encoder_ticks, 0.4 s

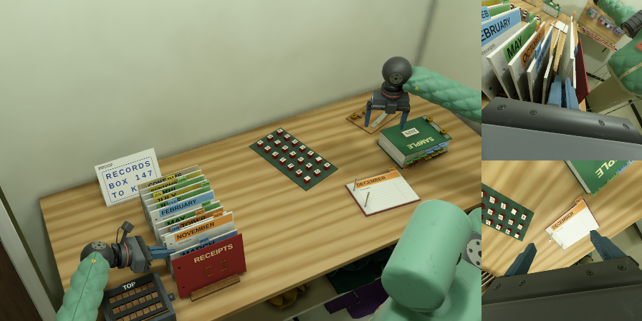R joints 113 89 -92 118 -79 108 79, 550 -570 258, 0 0 -100, -75 -66 0, 102. L joints 110 57 -124 102 -7 66 -89, 697 217 150, -35 -87 -34, -93 29 21, 5. Torso joints 539. Base. Camera -101 680 1388, 52 -49 -70, -68 -73 -1
3330,3056,1006,3389,1145,3275,2951,102,3302,2699,639,3211,1969,2803,1031,5,539,0,0,2048

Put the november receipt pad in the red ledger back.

3330,3055,1006,3389,1145,3275,2951,102,3373,2686,663,3188,2002,2843,1101,0,539,0,0,2048
